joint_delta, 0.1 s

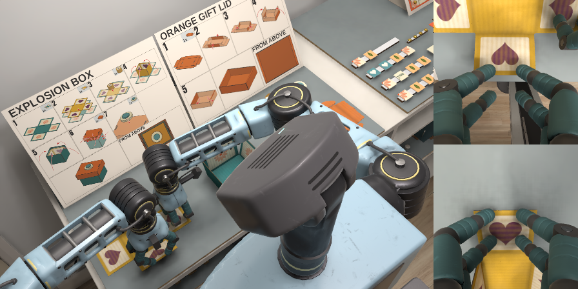R joints 80 6 -98 81 -98 79 76, 440 45 865, 0 0 -100, -100 0 0, 23, tips 19 -20 131, 19 20 131, -19 19 131, -19 -19 131. L joints 89 51 -98 129 -95 84 -11, 349 142 933, -1 0 -100, 0 -100 0, 22, tips 18 19 131, 19 -19 131, -19 -20 131, -19 20 131. Torso joints 709. Base. Camera -110 202 1870, 53 -29 -80, -57 -82 -8

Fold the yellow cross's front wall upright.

R496497497494499497496502t500500500i500501501m500504500r500497500 L474519469578464488563501i500500500m500500500r500500500 T499 B500500500
